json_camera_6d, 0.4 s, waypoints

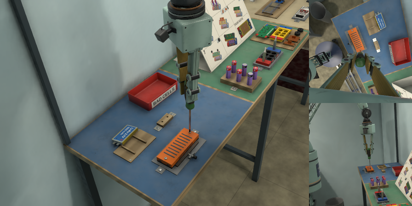R 98 -37 939, 9 77 63, -37 -57 74, 32. Base. Camera 771, -8 -77 -63
{"arm": {"position": [0.098, -0.037, 0.939], "rotation": [-0.926, 0.296, -0.234, -0.367, -0.567, 0.738], "gripper": 0.032}, "base": [0.000, 0.000, 0.000]}

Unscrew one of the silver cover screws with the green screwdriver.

{"arm": {"position": [0.097, -0.035, 0.942], "rotation": [-0.502, 0.582, -0.640, -0.861, -0.261, 0.437], "gripper": 0.000}, "base": [0.000, 0.000, 0.000]}
